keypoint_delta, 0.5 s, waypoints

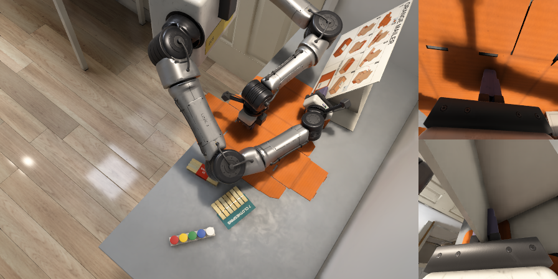R 462 965 712, 43 13 89, 75 51 -43, 3. L 198 1018 607, 2 100 1, 65 -2 76, 0. Base. Camera 1893, 5 88 47, 100 -6 0

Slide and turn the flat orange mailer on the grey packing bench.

R514500513501505499495500503 L494516503496501495496500495 B500500500
